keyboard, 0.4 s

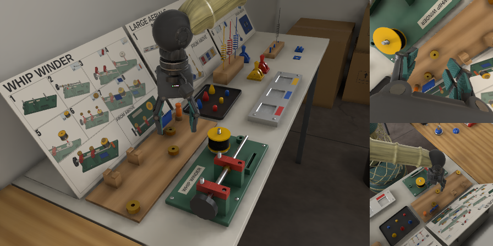R -44 435 666, -4 100 0, -99 -4 -9, 70. Camera 537, -3 55 84, 100 5 0

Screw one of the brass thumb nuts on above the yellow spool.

> a10 f13 q9 l2
